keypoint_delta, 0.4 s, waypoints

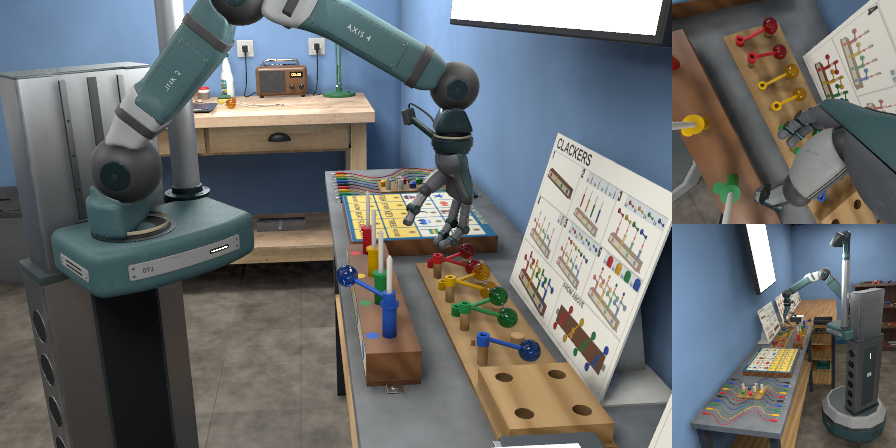R 142 370 1057, -55 79 -25, 72 61 34, 65, tips 15 7 124, 24 87 126, 6 87 125. Base. Camera 541, -1 32 95, 100 2 0

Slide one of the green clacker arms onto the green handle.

R576534460482501624502504543t500500500i500501500m500500500 B500500500
